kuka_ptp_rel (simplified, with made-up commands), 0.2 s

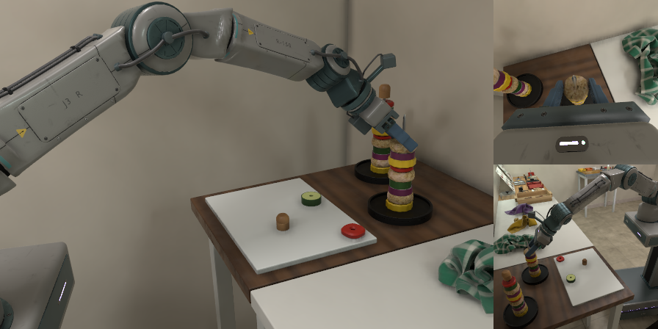R joints -33 60 -9 52 -28 32 -130, 816 336 161, 71 -1 -70, 0 -100 1, 49. Torso joints 541. Camera 394 -552 494, 11 93 -36, 99 -14 -6

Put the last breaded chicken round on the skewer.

PTP_REL {A1 -0.09, A2 -0.15, A3 -0.11, A4 0.27, A5 -0.08, A6 -0.20, A7 0.18}
GRIP(60.6)
